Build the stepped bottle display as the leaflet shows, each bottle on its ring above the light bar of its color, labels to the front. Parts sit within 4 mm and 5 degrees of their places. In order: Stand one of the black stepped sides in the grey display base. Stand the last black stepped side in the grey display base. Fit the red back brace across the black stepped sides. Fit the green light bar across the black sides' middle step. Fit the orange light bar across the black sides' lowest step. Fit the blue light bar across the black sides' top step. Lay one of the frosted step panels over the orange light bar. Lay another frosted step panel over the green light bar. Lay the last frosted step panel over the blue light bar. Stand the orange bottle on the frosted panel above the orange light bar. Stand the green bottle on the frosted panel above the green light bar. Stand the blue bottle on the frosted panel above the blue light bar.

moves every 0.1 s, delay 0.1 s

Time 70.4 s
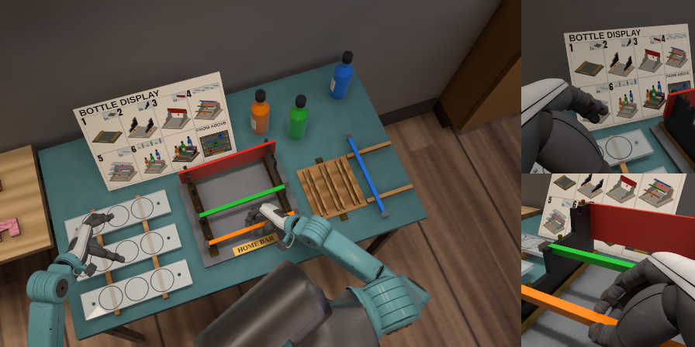C567 R495854354442578479460495592007t516536623i522559624m504558622e593826300 L408816336560577523536500407096t515512623i521394624m504394625e389801232

R500504500
R500505500
R500505500
R500506500
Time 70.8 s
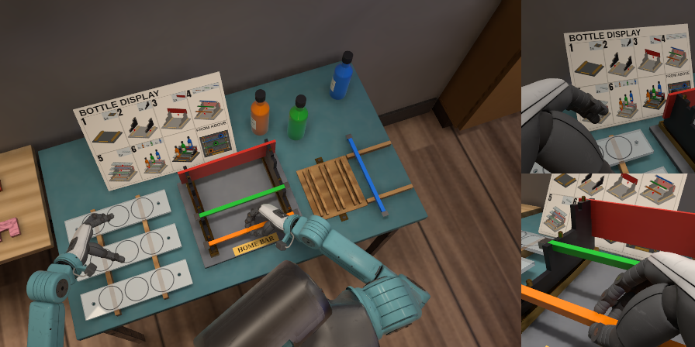C567 R495856354442578478460495592007t516536623i522559624m504558622e593826300 L408816336560577523536500407096t515512623i521394624m504394625e389801232

R500506500
R500506500
R500505500
R500505500
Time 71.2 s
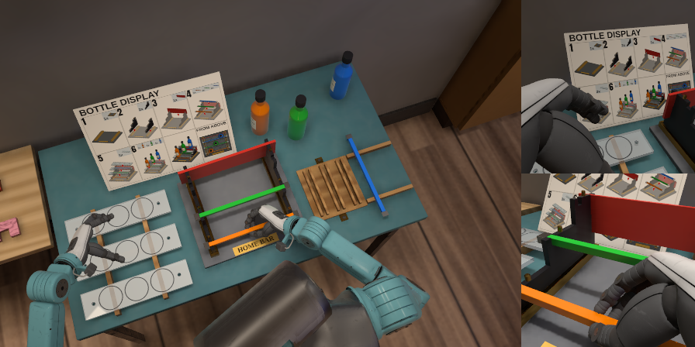C567 R495859354442578478460495592007t516536623i522559624m504558622e593826300 L408816336560577523536500407096t515512623i521394624m504394625e389801232

R500506500
hold
R500502500
hold
